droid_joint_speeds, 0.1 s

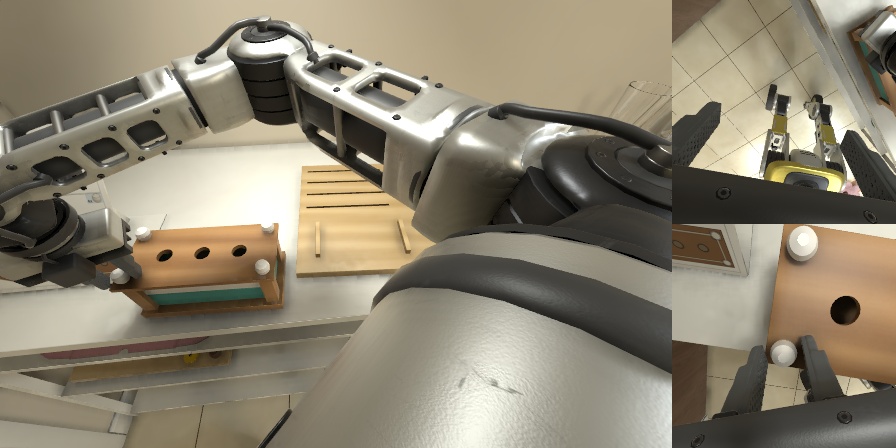R joints 93 10 -99 85 -97 83 98, 480 -2 978, 18 -7 -98, -38 -92 0, 33. L joints 145 39 -112 100 133 -99 56, 365 171 1254, 0 0 -100, 0 -100 0, 110. Torso joints 458. Base. Head -49 48. Camera 92 -59 1329, 44 -51 -74, -76 -65 0

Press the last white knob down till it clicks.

[0.15, 0.02, 0.11, 0.04, 0.13, 0.14, -0.01, 0.70, 0.01, 0.00, 0.00, 0.01, 0.00, 0.00, 0.01, 0.00, 0.000, 0.000, 0.000, 0.00, 0.00, 0.00]
